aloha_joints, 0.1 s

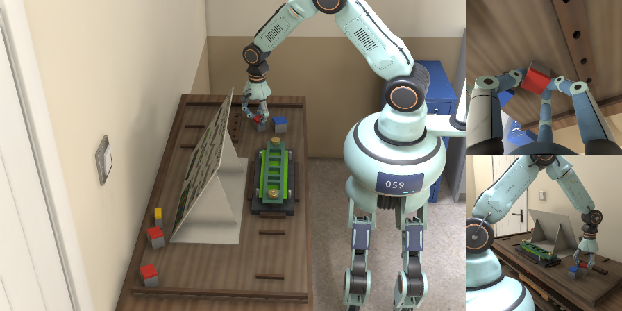R joints 108 37 106 10 39 31, -177 -471 55, -1 -1 -100, -85 -53 1, 22, tips 0 -38 146, 5 8 143, -5 8 143. Torso joints 287. Base. Camera 1689 -372 1165, -82 -8 -56, -8 100 -3
[1.894, 0.646, 1.846, 0.177, 0.688, 0.548, 0.15, 0.000, -0.038, 0.146, 0.005, 0.008, 0.143, -0.005, 0.008, 0.143, 0.287, 0.000, 0.000, 0.000]

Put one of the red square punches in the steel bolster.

[1.896, 0.628, 1.845, 0.173, 0.707, 0.551, 0.05, 0.000, -0.010, 0.136, -0.017, -0.009, 0.124, 0.017, -0.009, 0.123, 0.287, 0.000, 0.000, 0.000]
